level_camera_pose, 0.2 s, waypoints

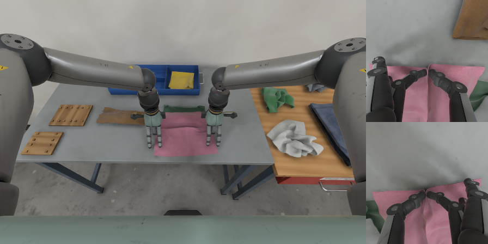R 137 647 415, 1 100 -2, 2 -2 -100, 0, tips 0 -11 143, 23 81 144, 0 6 144, -23 78 145. L -129 648 412, 0 100 -1, 0 1 100, 0, tips 0 11 143, 23 -89 140, 0 -7 144, -23 -84 143. Base. Head 0 54. Camera 667, 0 82 58, 100 0 0
R534662354501600498502498400000t500500500i500500500m500500500r500500500 L468662353500600499500501600000t500500500i500500500m500500500r500500500 B500500500 E500500

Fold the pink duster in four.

R534652355501600499502499400000t500510496i500496501m500485493r500500499 L468653354500600498500502600000t500489496m500514493r500494497 E499500
